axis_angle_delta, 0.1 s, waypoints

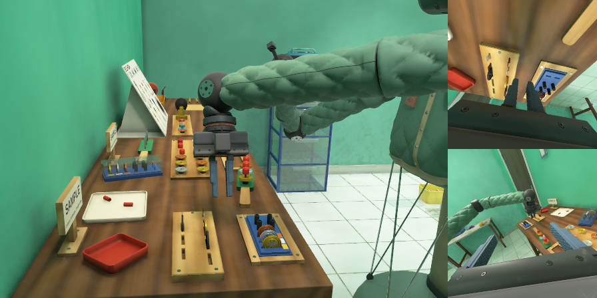R 596 -92 260, 38 92 -7, 90 -39 -19, 110. L 836 382 73, 1 41 -91, -100 4 1, 18. Base. Camera 962 1151 383, -16 -95 -27, -99 16 2

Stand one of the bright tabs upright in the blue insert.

right position: -0.1 0.0 0.0; rotation: 0.12 -0.98 0.17 0.1
left position: 3.1 0.5 -2.0; rotation: -0.88 -0.45 -0.16 1.0
base: 0.0 0.0 0.0
